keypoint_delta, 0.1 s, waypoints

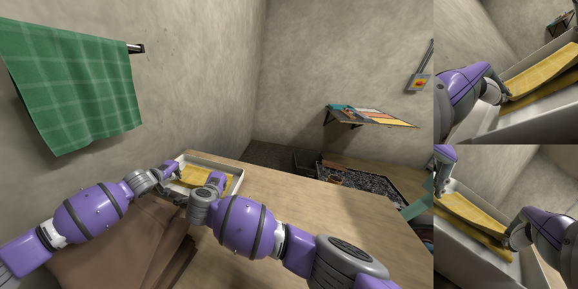R 1 411 449, 15 86 49, 25 -52 82, 0, tips 14 46 121, 17 55 125, 3 52 124, -13 49 122. L -170 412 522, 15 86 50, -25 52 -82, 0, tips 8 -45 123, 21 -46 124, 2 -54 128, -12 -47 122. Base. Head 7 26. Camera 443, 0 43 90, 100 0 0

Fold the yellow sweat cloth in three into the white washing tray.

R500499499497505492503491512t502483502i503510500m501515501r499518500 L500499497498503495502493509t507514501i500482502m502487498r499480501 B499500500 E499499
